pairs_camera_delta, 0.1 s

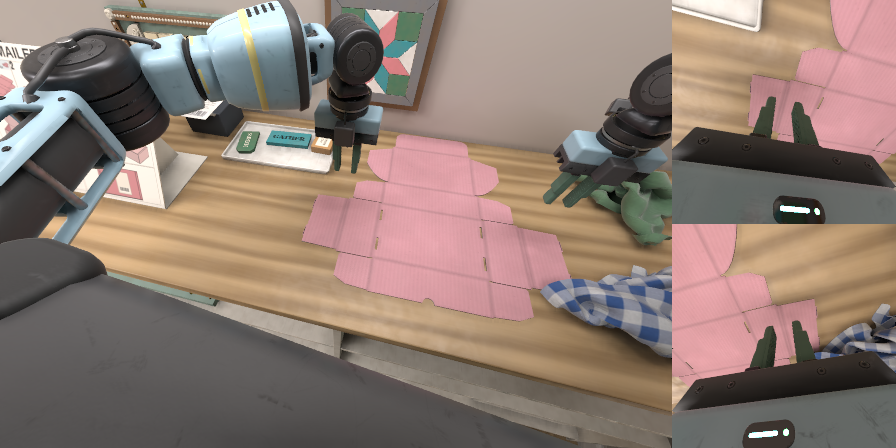R 416 -48 474, -1 58 81, 97 19 -13, 24. L 21 -122 528, -1 59 81, 98 18 -12, 24. Base. Head 18 54. Camera 468, 0 -58 -81

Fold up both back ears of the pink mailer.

R: position x=+6 y=-7 z=+36 rotation rx=+0.4 ry=+0.2 rz=-0.1 grip=-24 | L: position x=+6 y=-7 z=+36 rotation rx=+0.7 ry=+0.3 rz=+0.4 grip=-24
